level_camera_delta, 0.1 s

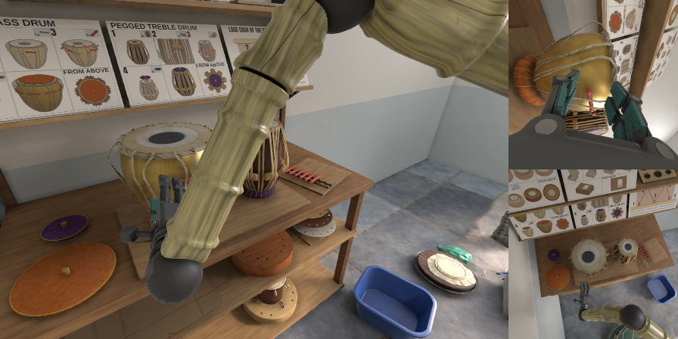R -202 327 504, -34 -4 94, 40 -91 10, 55. Base. Camera 581, 0 46 89, 100 -1 0

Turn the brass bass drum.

R484495499492513524501 B500500500
